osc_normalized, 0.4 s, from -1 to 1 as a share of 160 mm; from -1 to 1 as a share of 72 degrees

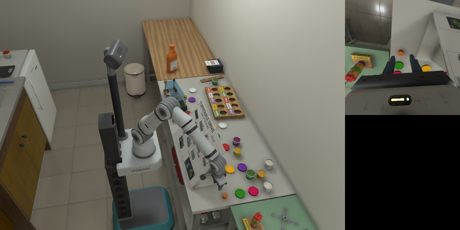R 431 -422 155, 15 4 -99, -24 97 0, 40. Base. Camera -8 -1206 1462, 16 72 -67, 98 -20 1

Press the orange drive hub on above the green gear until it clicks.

[0.311, 0.021, -0.388, -0.004, 0.014, 0.006, 0.28, 0.000, 0.000, 0.000]
